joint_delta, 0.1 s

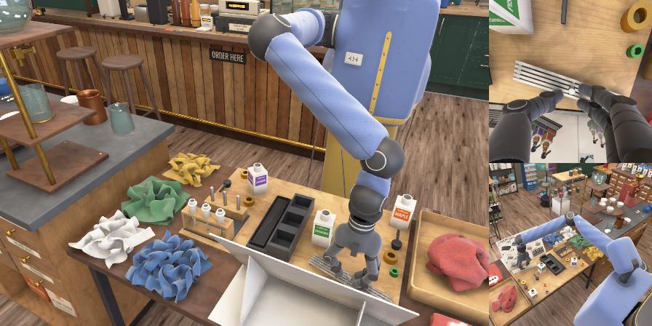R joints 101 -1 -121 74 -63 18 74, 847 142 52, 0 0 -100, -3 100 0, 24, tips 0 -24 176, 15 23 178, -15 23 178. Torso joints 643. Base. Camera 1486 165 803, -74 -38 -56, -45 89 -1

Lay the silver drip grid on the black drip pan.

R496500499500502495500491t500504500i500496500m500496500 B500500500
